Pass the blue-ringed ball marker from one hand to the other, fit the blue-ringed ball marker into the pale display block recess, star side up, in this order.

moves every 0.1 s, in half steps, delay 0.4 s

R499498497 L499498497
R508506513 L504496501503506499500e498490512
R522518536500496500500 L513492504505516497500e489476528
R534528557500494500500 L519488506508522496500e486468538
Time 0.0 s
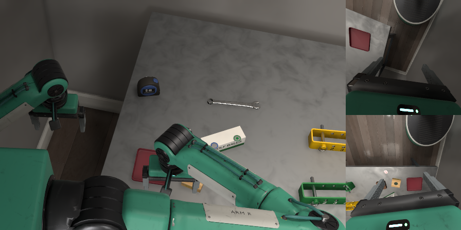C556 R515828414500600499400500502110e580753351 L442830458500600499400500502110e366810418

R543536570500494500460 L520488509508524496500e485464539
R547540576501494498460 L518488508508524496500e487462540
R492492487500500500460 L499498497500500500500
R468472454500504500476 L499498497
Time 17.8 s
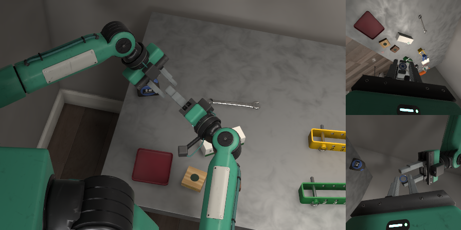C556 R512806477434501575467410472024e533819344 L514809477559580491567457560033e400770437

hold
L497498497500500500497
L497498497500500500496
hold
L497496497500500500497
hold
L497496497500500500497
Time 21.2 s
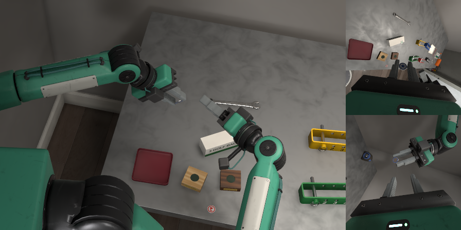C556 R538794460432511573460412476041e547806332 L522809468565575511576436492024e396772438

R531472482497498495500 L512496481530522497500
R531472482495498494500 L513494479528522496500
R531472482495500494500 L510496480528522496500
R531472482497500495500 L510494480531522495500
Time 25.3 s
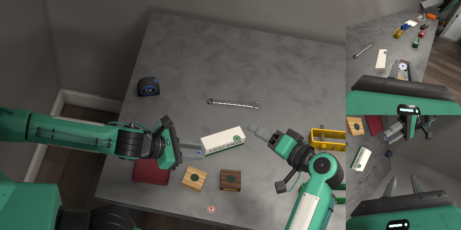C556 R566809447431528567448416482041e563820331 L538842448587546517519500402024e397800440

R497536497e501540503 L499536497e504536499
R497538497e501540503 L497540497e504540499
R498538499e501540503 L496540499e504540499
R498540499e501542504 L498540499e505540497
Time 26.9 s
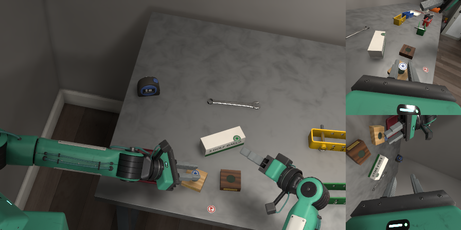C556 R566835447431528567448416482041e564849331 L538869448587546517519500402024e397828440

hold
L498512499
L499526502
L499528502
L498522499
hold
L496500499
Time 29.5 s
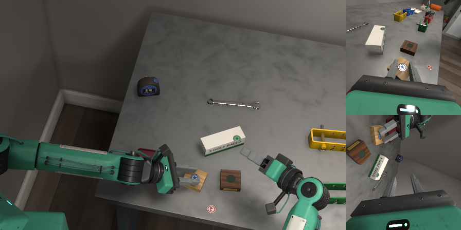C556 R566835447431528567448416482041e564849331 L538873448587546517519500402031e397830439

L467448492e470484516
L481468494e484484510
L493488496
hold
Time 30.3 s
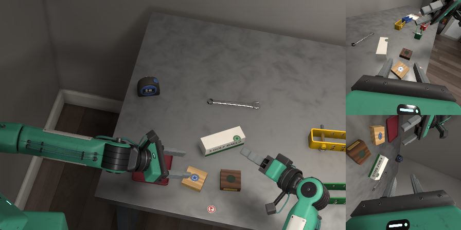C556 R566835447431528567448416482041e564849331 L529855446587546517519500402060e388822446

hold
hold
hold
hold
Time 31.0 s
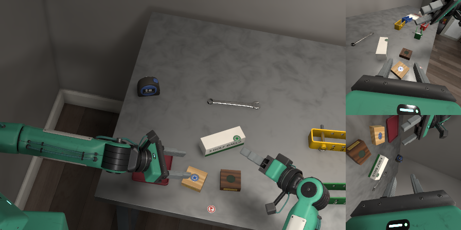C556 R566835447431528567448416482041e564849331 L529855447587546517519499402060e388822446

done
